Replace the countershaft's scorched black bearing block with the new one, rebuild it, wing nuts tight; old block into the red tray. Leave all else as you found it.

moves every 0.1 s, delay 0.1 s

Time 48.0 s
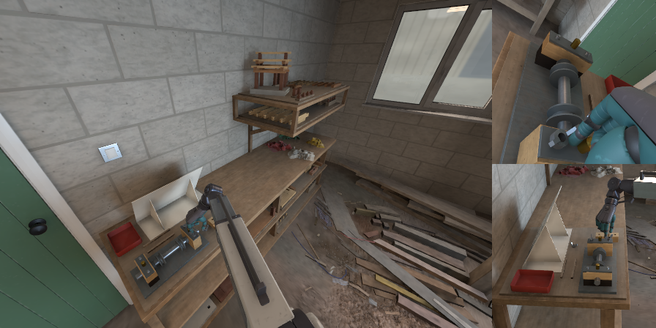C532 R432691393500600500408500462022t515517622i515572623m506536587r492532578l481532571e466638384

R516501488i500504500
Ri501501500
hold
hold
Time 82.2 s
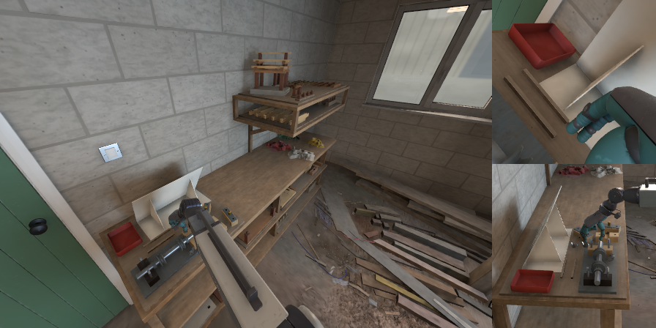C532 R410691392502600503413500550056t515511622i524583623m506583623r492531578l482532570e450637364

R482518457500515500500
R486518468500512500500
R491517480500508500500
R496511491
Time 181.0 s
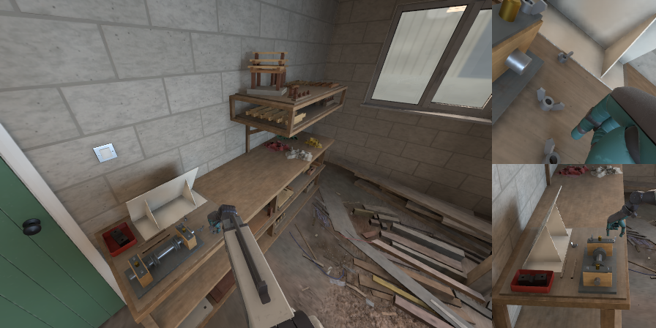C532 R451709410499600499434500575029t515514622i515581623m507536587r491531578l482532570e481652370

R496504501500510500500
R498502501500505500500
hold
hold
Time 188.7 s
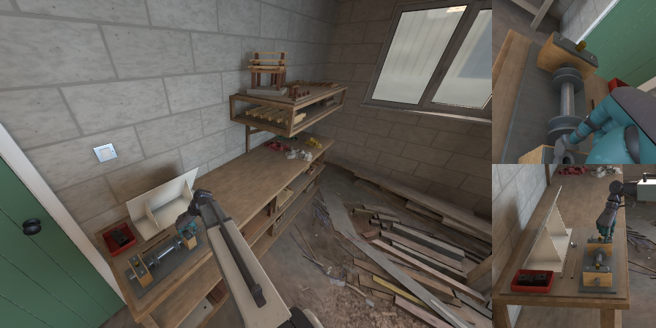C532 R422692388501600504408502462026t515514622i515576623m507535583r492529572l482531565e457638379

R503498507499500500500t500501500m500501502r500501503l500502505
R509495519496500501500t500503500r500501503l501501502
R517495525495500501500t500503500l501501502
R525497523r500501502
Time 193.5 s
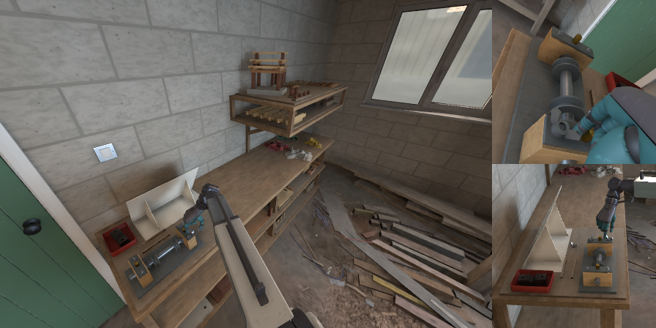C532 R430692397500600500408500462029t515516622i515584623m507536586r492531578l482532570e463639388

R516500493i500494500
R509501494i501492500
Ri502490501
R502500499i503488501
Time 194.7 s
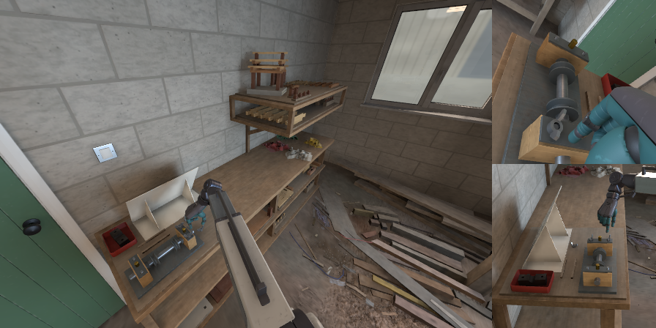C532 R431685398500600500408500462027t515514622i516576623m507536586r492531578l482532570e465634389

R471497536
R468508540
R469520539
R471529536
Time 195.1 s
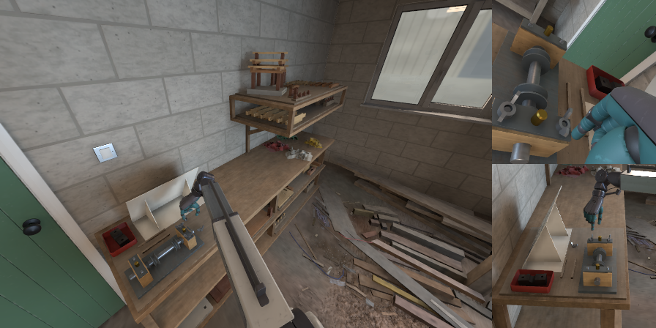C532 R419686413500600499408500462029t515514622i515581623m507536586r492531578l482532570e455633403

R474534533
R475538531
R476538530
R478534527
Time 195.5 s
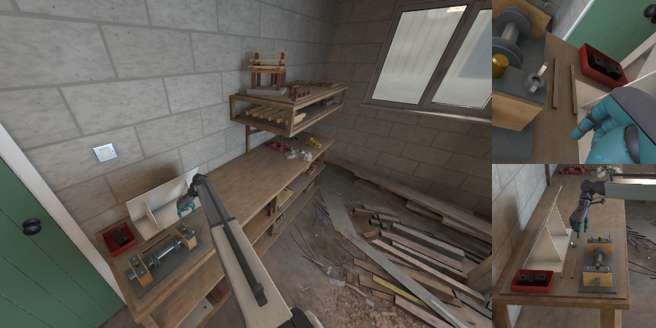C532 R408700426500600499408500462029t515514622i515581623m507536586r492531578l482532570e444644417

R483526521
R490516513
R496508506
hold
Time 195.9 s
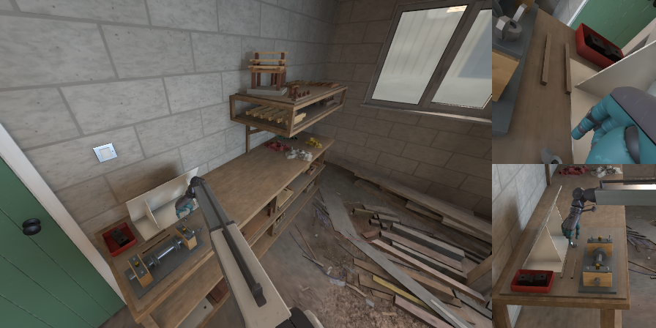C532 R402710434500600499408500462029t515514622i515581623m507536586r492531578l482532570e437654426

hold
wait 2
R500500500
R500499500
hold
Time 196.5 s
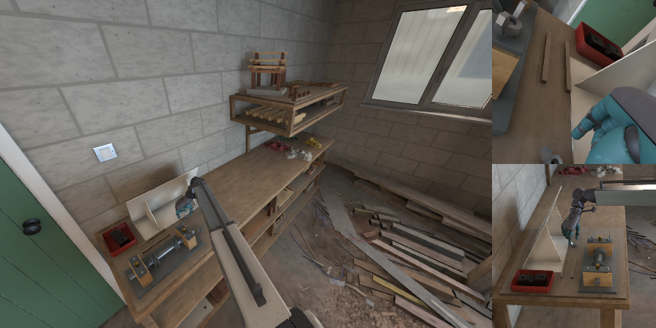C532 R402710434500600500408500462029t515514622i515581623m507536586r492531578l482532570e437655426

hold
hold
R501510499t500502500i500495500
R501518499t500506500i500492500
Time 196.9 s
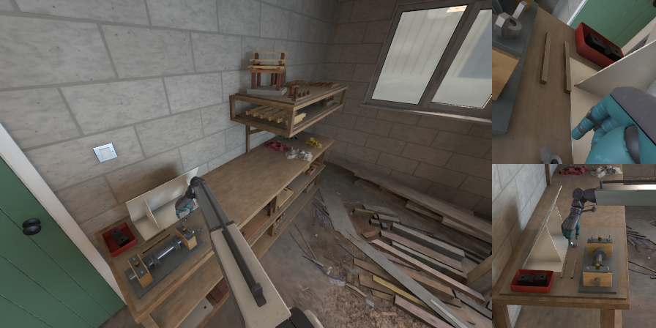C532 R402710434500600500408500462029t515514622i515581623m507536586r492531578l482532570e437655426

R501518499t500509500i500489500
R500511500t500509500i500489500
R500505500t500507500i500491500
Rt500505500i501492499
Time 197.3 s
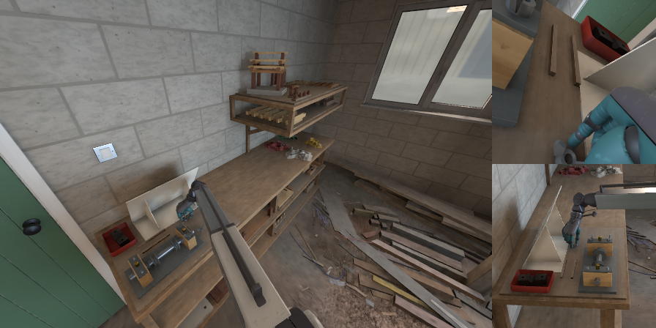C532 R403716433500600500408500462014t515523622i515568623m507536586r492531578l482532570e437660426

Rt500506500i501492499
Rt500508500i501494499
Rt500510500
Rt500502499i499503500r500500499
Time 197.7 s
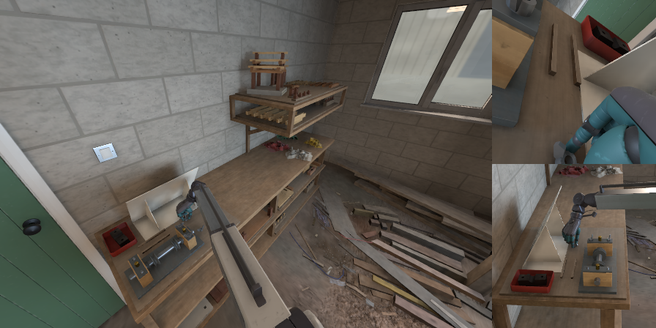C532 R402716433500600500408500462004t515529622i516561622m507536586r492531578l482532570e437661426

Rt500505497i500498499m500499497r500499496l501500498
Rt501506496i501492498m500498496l502499496
Rt501506498m500498496r500499496
R500499500m500498496r500499496l502499496
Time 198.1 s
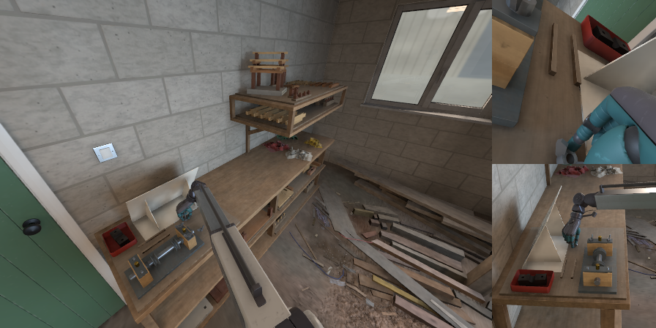C532 R402716433500600500408500462002t515531621i516562622m507535583r492531575l483531568e437661426

R499490497t501507498m500498496r500499496l501499496
R496480492m500499496r500499496l501499496
R491475479t501508498i501493499m500499496r500499496l501499496
R485476466i501492498m500499496r500499496l501500497
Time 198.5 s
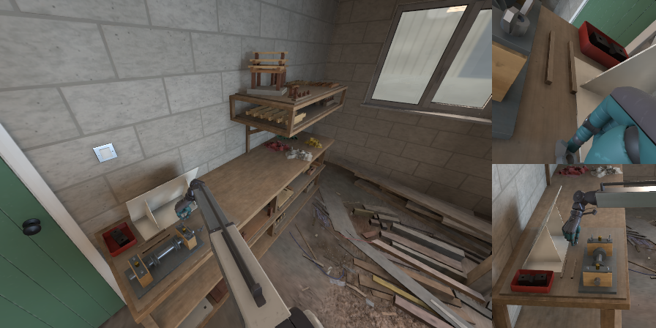C532 R401711431500600500408500462001t515531621i516561622m507533579r492529571l483530563e437657424

R481477457i501491498m500499496r500499496
R480477455t501511497i502488497m500499496r500499496l500501498
R480477454
R480478453t501512497m500500497r500500496l500501498
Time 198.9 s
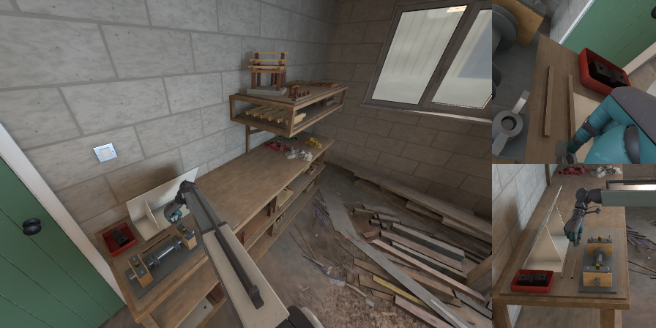C532 R394701413500600500408500462000t515531621i516560622m507532574r492528567l483530559e431648409

R480481453
R479483452
R479487452m500500498r499501497
R478490451t501513496i502487496
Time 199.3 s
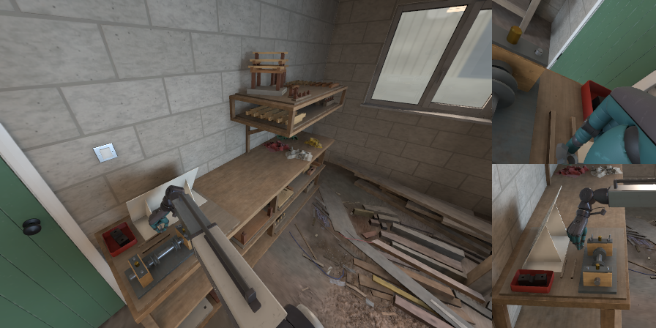C532 R385694393500600500408500462000t515532622i516560622m507532571r492528565l483531557e425641390

R478491451t500509498i501491498
R478491450t500506499i500495499m500500501r500501500l501500502
R479491452t501507499i501494499m500501503r500501501l501500503
R480493455i501495499m500501505r500500502l501500504
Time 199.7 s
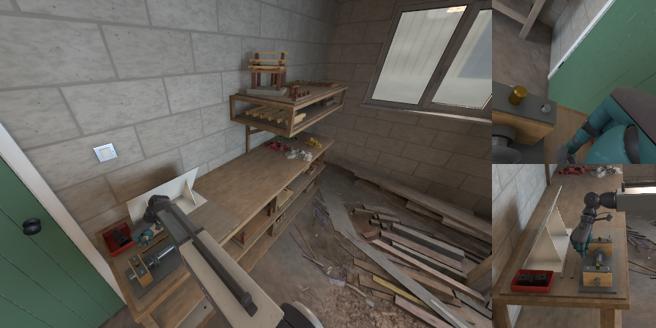C532 R376690372500600500408501462000t514531622i516560622m507532571r492529565l483531557e418637371

R485499466t502508498i501494499
R490504477r499500501l500500503
R496504490
R499502497
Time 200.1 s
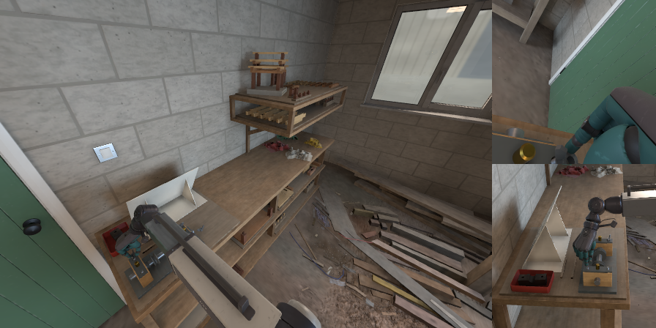C532 R370690359501600500408501462000t515531623i516559622m507533575r492529568l483531560e413637358

R500500501
hold
Ri500495499m500500501l501500502
hold
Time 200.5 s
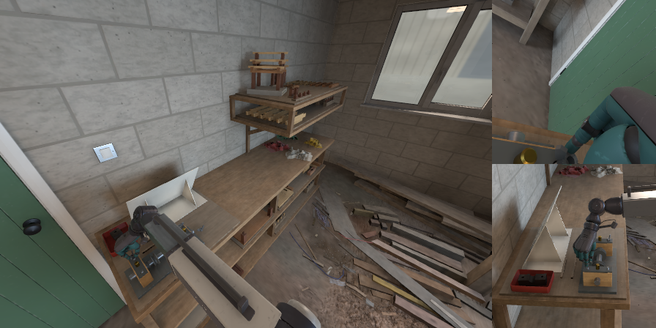C532 R370690359500600500408500462000t515531623i516559622m507533575r492530568l482531561e413637357

hold
R501500502
hold
hold
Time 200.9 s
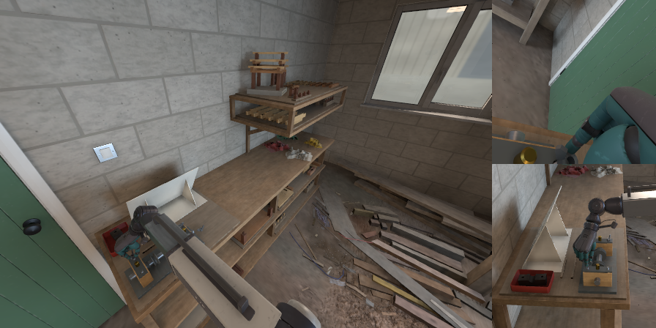C532 R370690359500600500408500462000t515531623i516560622m507533576r492530569l483531561e413637358

hold
R500501499503500499500
R500502498505500498500
R500503498504500499500
R501504500
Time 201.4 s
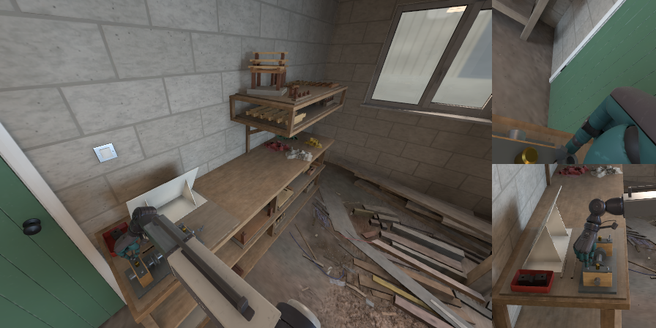C532 R370691359502600503408503462000t515531623i516560622m507533576r492530569l483531561e412637356

hold
R500501501
R500500501
hold
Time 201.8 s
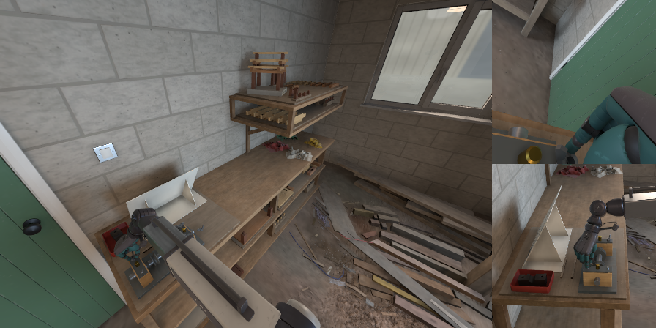C532 R370692359502600505408503462000t515531623i516560622m507533576r492530569l483531561e412638355

Rt501506498i501497499r500500499
R500501501t500502500i500499500r500500499l500500501
R500503501501500500500t500499500i500499500r500500499l500500499
Rt500499500i499500500r500500499l501500500
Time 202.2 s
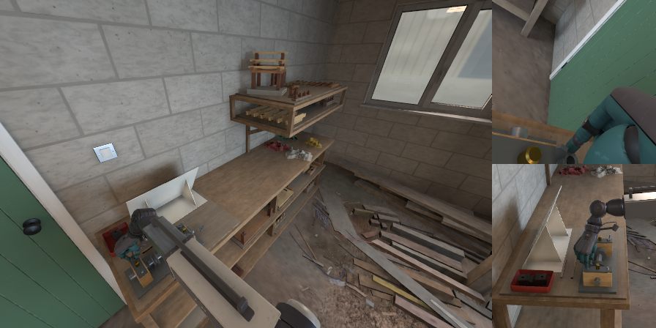C532 R370692359502600505408503462000t515531623i516561622m507533576r492529569l482531561e412638355

Rt500499500i500501500r499500500l501500500
Rt500499500i500501500r499500500l500500501
Rt500497500i500503501r499500500
Rt500494499i499507501m500501503r500500503l500500502
Rt500493499i499510501m500502507r500500504l500502504
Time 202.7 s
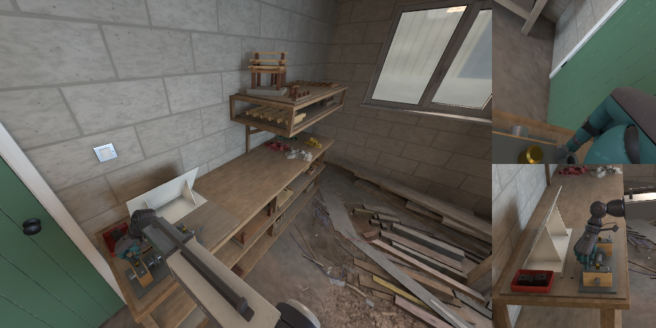C532 R370693359502600506408504462004t515529623i516562622m507533576r491529569l482530561e412638354

Rt500492499i499511500m500502508r501500505l500502505
Rt500491500i500511500m499502507r500501503
Rt500494500r500501503l500501503
Rm500501502r500502503l500500504
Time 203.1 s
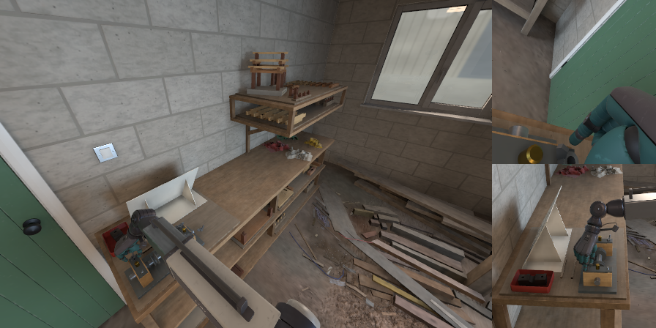C532 R370693359502600506408504462020t515520622i515574623m507535584r492530574l482532566e412638354

Rr500501503
R502498506498500500500m500500501l500500501
R504496515495500501500l501500501
R509495523495500502500l501500502
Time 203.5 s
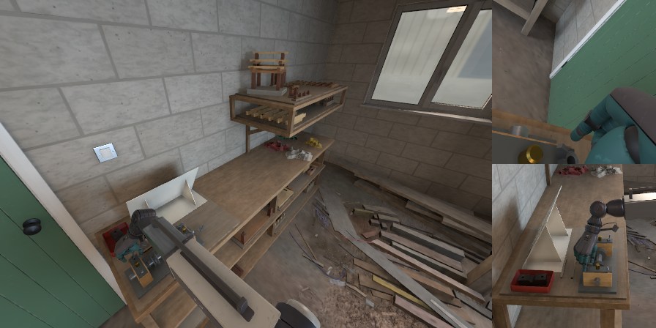C532 R370692359502600505408504462026t515516622i515578623m507536586r491531578l481532569e412638355

R517497526
R524499520
R529500505499500500500
R527500489
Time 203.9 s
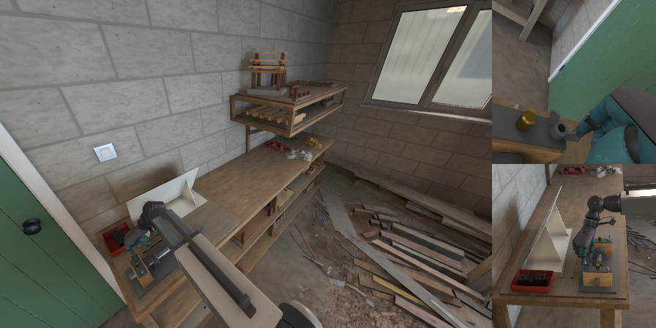C532 R376691368500600501408500462027t515516622i515581623m506536587r491531578l482532570e418638364

R515501475i500496500
R498501472
R481500478i501498499
R472500493
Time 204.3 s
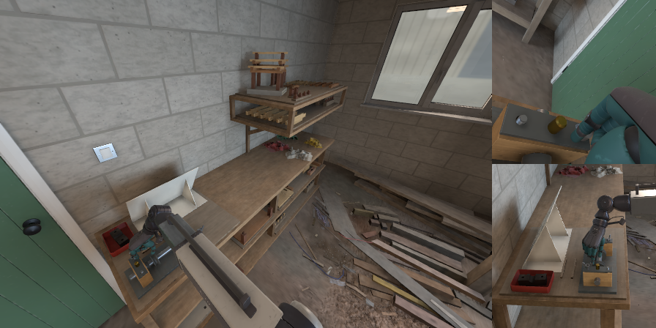C532 R382691360500600500408500462025t515516622i515576623m506536587r491531579l482532570e424638357

R472500511500500500500i500504499
R483501524i500507500
R500501530i499508501
R516500526i499506501
